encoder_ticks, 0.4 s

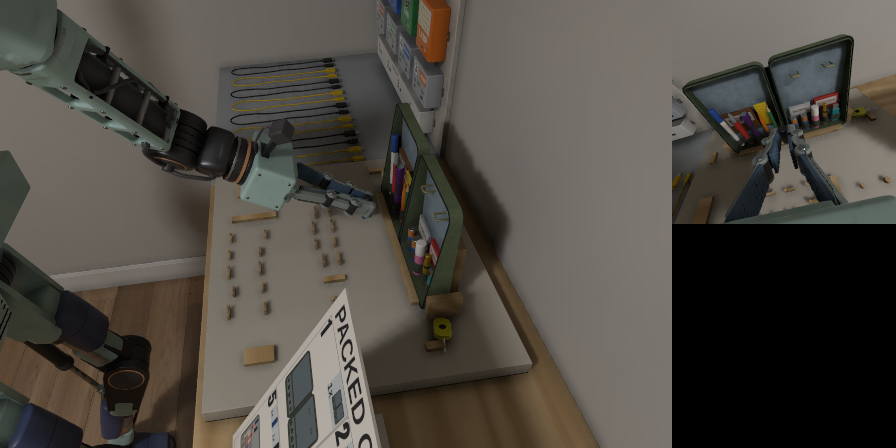R joints 40 50 47 128 17 -50 137, 642 -2 130, 87 -2 -50, -3 -100 -1, 13. Torso joints 409. Base. Camera 538 -569 618, 8 73 -68, 99 -15 -4
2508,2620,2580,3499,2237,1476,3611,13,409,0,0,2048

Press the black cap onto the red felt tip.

2366,2591,2599,3410,2427,1478,3546,9,409,0,0,2048
